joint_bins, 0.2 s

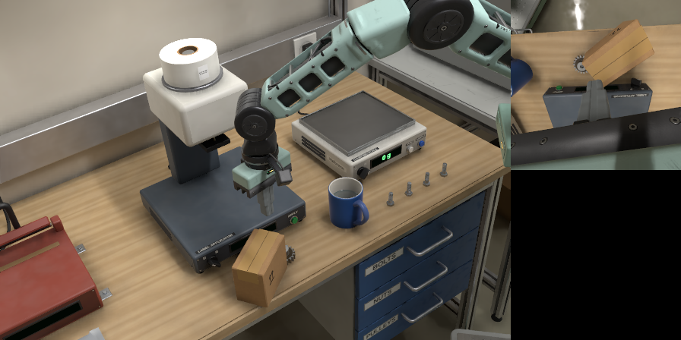R joints -36 49 -22 81 20 54 44, 768 112 179, 0 0 -100, 57 82 0, 0. Torso joints 731. Camera 526 963 950, 23 -76 -60, -97 -21 -10

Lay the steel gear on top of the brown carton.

128 129 125 132 134 127 142 30 128
